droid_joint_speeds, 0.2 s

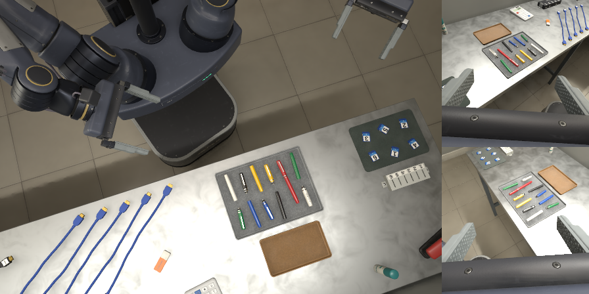R joints -7 -38 -10 139 23 43 113, 292 -166 320, 60 57 -57, 70 -71 2, 110. L joints 36 10 -8 96 45 85 64, 414 344 309, 41 -77 -48, -87 -50 5, 110. Torso joints 494. Base. Camera 538 -151 1011, -16 12 -98, 58 81 0

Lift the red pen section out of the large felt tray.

[-0.28, 0.29, -0.25, 0.00, 0.18, -0.21, -0.30, 0.07, -0.17, -0.11, 0.06, 0.36, 0.02, -0.54, 0.13, 0.08, 0.000, 0.000, 0.000, 0.00]
